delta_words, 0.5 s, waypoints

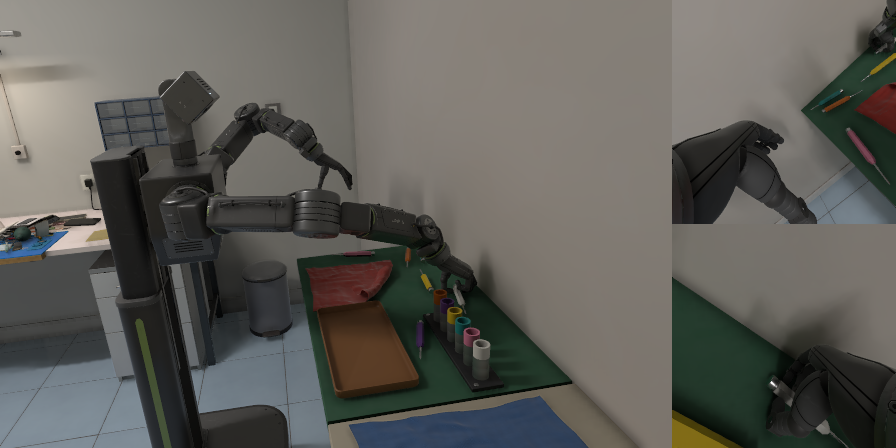R 269 566 1051, 0 100 0, 100 0 -6, 11, tips 14 22 91, 15 55 92, 5 37 62, -8 34 55, -18 33 50. L -31 369 1433, 0 100 0, -99 0 -15, 81, tips 13 10 103, 18 -89 104, 3 -90 105, -11 -90 102, -24 -88 86. Base. Camera 564, -2 32 95, 100 7 0

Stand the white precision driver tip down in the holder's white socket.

R down 1 close 5t500503500i500495500m500500500r500500500l500500500 L right 0 B500500500
